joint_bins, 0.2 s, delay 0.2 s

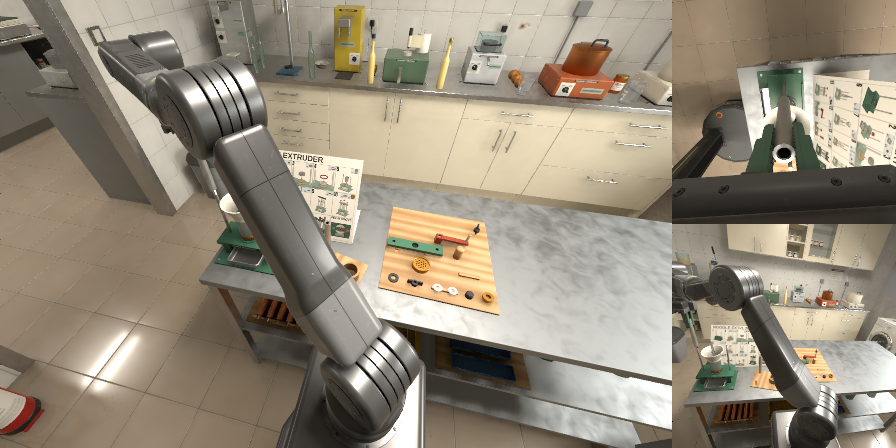R joints -59 48 35 0 97 -32, 456 525 387, 0 0 -100, 100 1 0, 19. Torso joints 538. Base. Head 13 45. Camera -90 22 762, 69 16 -71, 23 -97 0

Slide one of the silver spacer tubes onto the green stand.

128 129 138 128 118 128 0 128 128 128 128 128 128
